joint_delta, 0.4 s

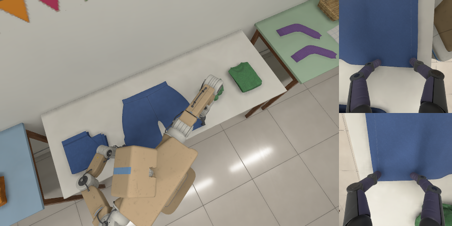R joints 4 99 -97 115 4 -16 117, 9 -530 17, 0 0 -100, 88 -48 0, 67, tips 0 -41 146, 0 42 147. L joints 64 -1 -98 72 -63 -12 131, 292 -13 17, -13 -23 -96, -88 48 0, 66, tips 0 41 146, 0 -41 147. Torso joints 569. Base. Camera -96 -38 1512, 21 -25 -94, -81 -58 -2

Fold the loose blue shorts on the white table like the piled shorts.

R485491477507536488486480t500510499i500489499 L489524501552497474520499t500502500i500502500 B500500500
